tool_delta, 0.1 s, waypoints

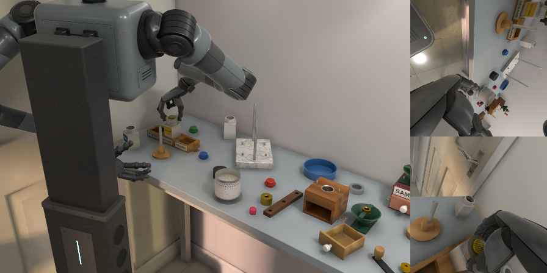R -137 708 1597, 1 100 -1, -98 1 18, 43, tips 16 15 124, 26 74 125, 6 74 124, -14 43 56. L -215 675 1210, 93 -35 -12, -37 -90 -24, 96, tips 17 13 122, 29 -106 123, 6 -107 125, -18 -107 121. Base. Camera 818, 0 45 90, 100 0 0

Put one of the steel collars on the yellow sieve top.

R498500502499501578485t501518498i499492498m500493498r500499501 L502500500499500500500 B500500500
